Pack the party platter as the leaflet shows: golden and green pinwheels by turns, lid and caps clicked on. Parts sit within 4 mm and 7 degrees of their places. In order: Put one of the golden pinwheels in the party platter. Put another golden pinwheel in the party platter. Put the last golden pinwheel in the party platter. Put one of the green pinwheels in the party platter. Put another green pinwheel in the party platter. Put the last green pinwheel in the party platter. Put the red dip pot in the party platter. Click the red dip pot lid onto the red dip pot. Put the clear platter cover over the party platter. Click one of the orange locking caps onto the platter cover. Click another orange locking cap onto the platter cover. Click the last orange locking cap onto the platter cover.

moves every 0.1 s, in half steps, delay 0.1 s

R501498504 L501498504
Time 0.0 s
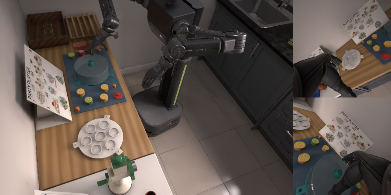C550 R444712510500600500414500449081t513490603i518589604m503590605r489590602l476588586e447644593 L522685428500600500586500551081t513510603i518411604m503410605r489410602l476412586e615641458

R515498508
R536498516
R556500525
R565500528e513470494
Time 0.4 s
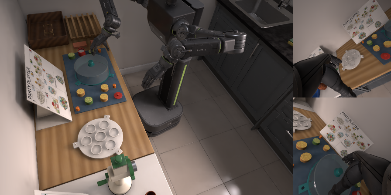C550 R447712512500600500414500449081t513490603i518589604m503590605r489590602l476588586e447644593 L522685428500600500586500551081t513510603i518411604m503410605r489410602l476412586e615641458

R555500523e518462490
R532498515
hold
hold
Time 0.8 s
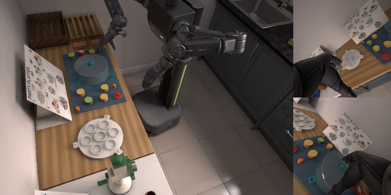C550 R456712515500600500414500449081t513490603i518589604m503590605r489590602l476588586e449639592 L522685428500600500586500551081t513510603i518411604m503410605r489410602l476412586e615641458

hold
hold
hold
hold
R503498503
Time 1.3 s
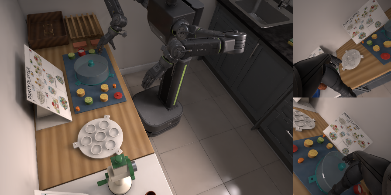C550 R456712515500600500414500449081t513490603i518589604m503590605r489590602l476588586e450638592 L522685428500600500586500551081t513510603i518411604m503410605r489410602l476412586e615641458

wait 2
R501498504
hold
Ri501500500r500491501l500498501
Rm501500500r500464495l502480506
Ri502500500m502500500r502447473l505455497
Rr502458456l506449473
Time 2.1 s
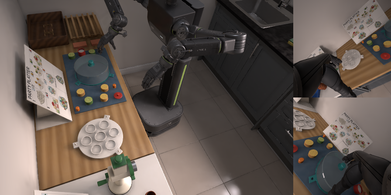C550 R456712515500600500414500449081t513490603i518589604m504590605r489575603l477582589e450638593 L522685428500600500586500551081t513510603i518411604m503410605r489410602l476412586e615641458

Rl503469461
Rl502491469
Rl500500489
Rr500501496l501500496
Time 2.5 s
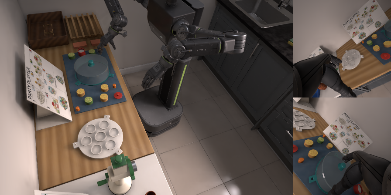C550 R456712515500600500414500449081t513489603i520589604m505590605r491533560l482532554e450638593 L522685428500600500586500551081t513510603i518411604m503410605r489410602l476412586e615641458

Rr500500498 B501502502
Rr500500498 B505509507
Rr500500499 B510517514
B515526520
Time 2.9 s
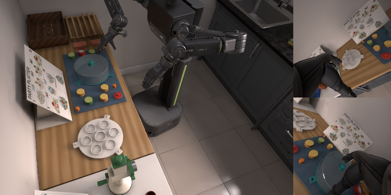C550 R456712513500600500415500448081t513489603i520589604m505590605r491533557l482532551e449638590 L523685428500600500585500552081t513510603i518411604m503410605r489410602l476412586e616641457

Rl500501500 B519534527
B523542532
B526548537
B528553542
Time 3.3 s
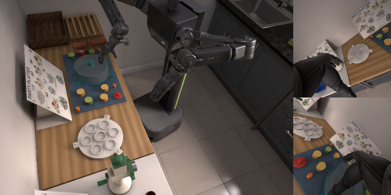C550 R461712489500600500419500441081t513489603i520589604m505590605r491534556l482533550e449638565 L535685409501600500581500558081t513510603i518411604m503410605r489410602l476412586e625641445

B530556545
B531559547
B532561548
B532561548
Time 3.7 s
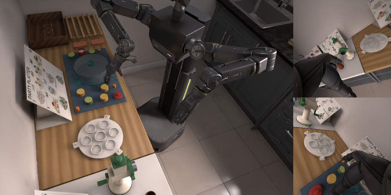C550 R475712450500600500427500431081t513489603i520589604m505590605r491534556l482533550e452638524 L558685379500600500573500569081t513510603i518411604m503410605r489410602l476412586e643641428

B532560547
B530557545
B528553541
B526548537
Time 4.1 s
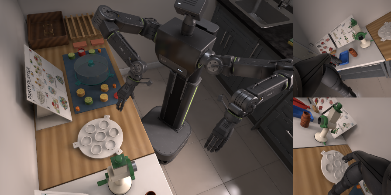C550 R495712409500600501438500422081t513489603i520589604m505590605r491534556l482533550e462638480 L587685351500600501562499578081t513510603i518411604m503410605r489410602l476412586e664641412

B523541533
B519534528
B515526521
B510518514
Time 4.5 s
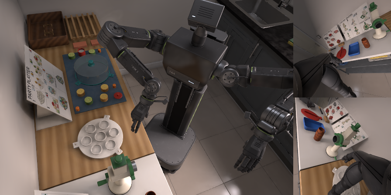C550 R513712383500600501446500416081t513489603i520589604m505590605r491534556l482533550e472638450 L610685334500600501554499584081t513510603i518411604m503410605r489410602l476412586e681641403

B505509507
hold
hold
hold
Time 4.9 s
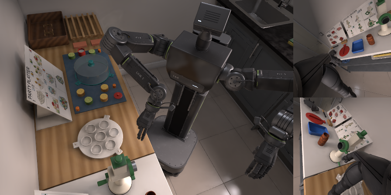C550 R518712376500600501448500415081t513489603i520589604m505590605r491534556l482533550e475638442 L617685331500600500552500585081t513510603i518411604m503410605r489410602l476412586e685641401

hold
hold
hold
hold
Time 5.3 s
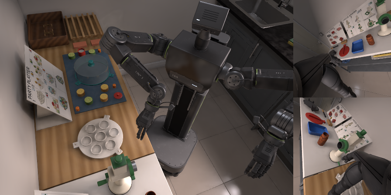C550 R517712376500600500448500415081t513489603i520589604m505590605r491534556l482533550e476638442 L616685331500600500552500585081t513510603i518411604m503410605r489410602l476412586e685641400

hold
hold
Re492520496
Re480540498
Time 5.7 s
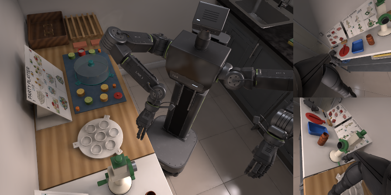C550 R517712377500600500448500415081t513489603i520589604m505590605r491534556l482533550e476638442 L616685331500600500552500585081t513510603i518411604m503410605r489410602l476412586e685641400

Re479544498
hold
hold
hold
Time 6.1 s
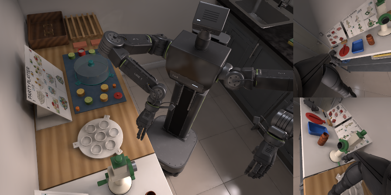C550 R517712376500600501448500415081t513489603i520589604m505590605r491534556l482533550e473644442 L616685331500600500552500585081t513510603i518411604m503410605r489410602l476412586e685641400

hold
R480504504t500504501i500494501m500496500e495494512
R458508507t500509501i500488501m500491500e491488524
R430514511i500491501m500488500e476494543
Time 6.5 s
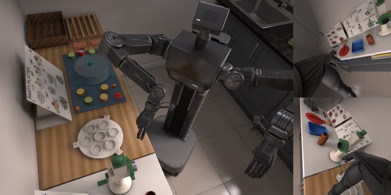C550 R517712376500600500448500414081t513490604i520587605m505589605r491534556l482533550e472644442 L617685331500600500552500585081t513510603i518411604m503410605r489410602l476412586e685641400

R414518518t500506500m500495500e461514556
R395522526t500505500i500497500m500495500e448532575
R383526534500498500500t500505501i500498500m500498500r500500499l500500499e446538588
R377528542t500515500i500493500m500492499r500500498l500500498e450536597
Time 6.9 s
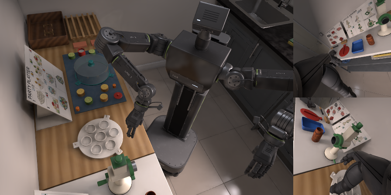C550 R503715378500600500448501414066t513500604i520577606m505579605r491534556l482533550e466645452 L616685331500600500552500585081t513510603i518411604m503410605r489410602l476412586e685641400

R377528550t500502500i500501500m500499500r500500499l500499500
R380528558t500511499i500495500m500494500r500500499l500500499
R383528563t500494500i500502500m500502501r500500501l500500501
R387528568m500502500e476560612
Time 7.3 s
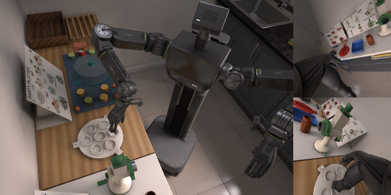C550 R482720386500600500449501414053t513509605i520574606m505574605r491533555l482533549e458652469 L616685331500600500552500585081t513510603i518411604m503410605r489410602l476412586e685641400

R388528572
R391528580501498502500
R396528582
R402528589
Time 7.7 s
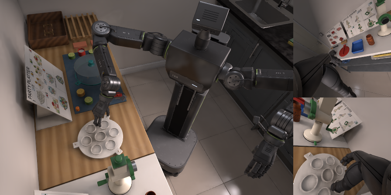C550 R462725397500600500449501414060t513503605i520575606m505575605r491533556l482533550e455661489 L616685331500600500552500585081t513510603i518411604m503410605r489410602l476412586e685641400

R407528592
R411528597500500500500
R414528600
R419528604
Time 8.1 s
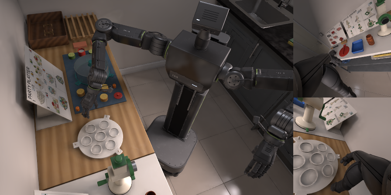C550 R445730413500600500450500413060t513503605i520575606m505576605r491533556l482533550e457668506 L616685331500600500552500585081t513510603i518411604m503410605r489410602l476412586e685641400

R422528608
R430528612500498500500
R435528614
R442530618
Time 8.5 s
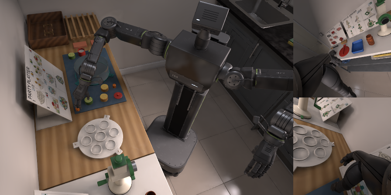C550 R431736431501600500451500413060t513503605i520575606m505576605r491533556l482533550e463674521 L616685331500600500552500585081t513510603i518411604m503410605r489410602l476412586e685641400

R449532620
R458530614e544524553
R467526604
R478522586
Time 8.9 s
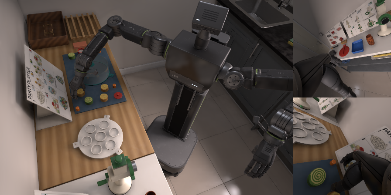C550 R421741451501600500451500413060t513503605i520575606m505576605r491533556l482533550e471678532 L616685331500600500552500585081t513510603i518411604m503410605r489410602l476412586e685641400

R487520567
R494512542
hold
R500500506
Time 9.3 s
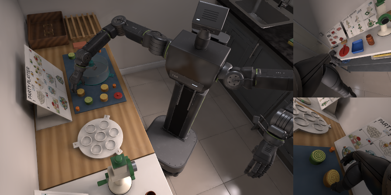C550 R418745463501600500451500413060t513503605i520575606m505576605r491533556l482533550e475681537 L616685331500600500552500585081t513510603i518411604m503410605r489410602l476412586e685641400

R501500502
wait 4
R502498499
hold
hold
hold
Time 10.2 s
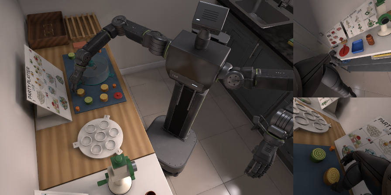C550 R417745464500600500451501413060t513503605i520575606m505576605r491533556l482533550e476681537 L616685331500600500552500585081t513510603i518411604m503410605r489410602l476412586e685641400

R503516501
R501534502
R501546502
R500548500t500501500i500499500m500497500e482490483
R503542501t500506500i500494500m500492500e485486486
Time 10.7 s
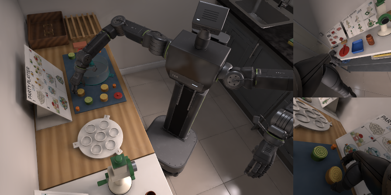C550 R417750464501600500451501413060t513503605i520575606m505576605r491533556l482533550e474681536 L616685331500600500552500585081t513510603i518411604m503410605r489410602l476412586e685641400

R501532502t500510500i500490500m500488500e485484486
R503518501t500510500i500490500m500488500
Rt500509500i500491500m500495500
Rt500498500i500499500m500499500 L503500501
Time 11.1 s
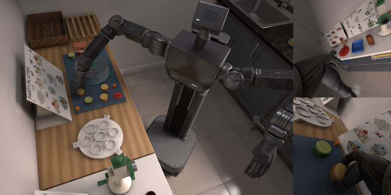C550 R417756464501600500451501413044t513510605i520567606m505566605r491533556l482533550e472678533 L616685331500600500552500585081t513510603i518411604m503410605r489410602l476412586e685641400

Rt501504499i500498499m500497499r500500499l501500499
R501502502t501510499i499496499m500495499r500500497l501500498
Rt501514498i499494499m500494498
Rr500500497l501500498
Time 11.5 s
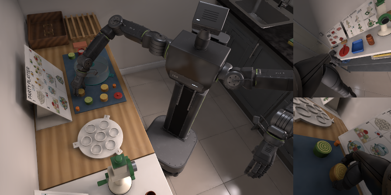C550 R417756464501600500451501413043t513509605i520565605m505565605r492533555l482533549e472678533 L616685331500600500552500585081t513510603i518411604m503410605r489410602l476412586e685641400

R501496502t501515498i500492499m500492498l501500498
R502480499r500500498
R504460492498498501500r500500498l500500498
R514444471r500500498l500500498
